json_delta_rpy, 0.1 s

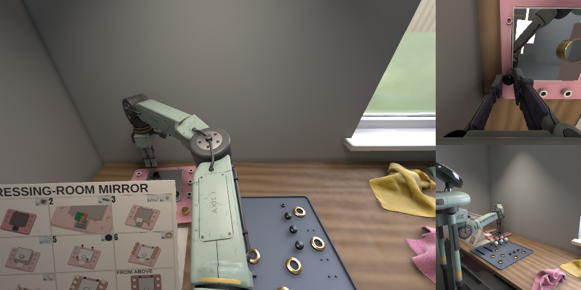R 823 280 74, 0 0 -100, -100 -8 0, 21. Base. Camera 244 0 549, 83 0 -56, 0 -100 0

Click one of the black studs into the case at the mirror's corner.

{"arm": {"position": {"x": 0.0, "y": 0.1, "z": -4.0}, "grip": 0.08}}
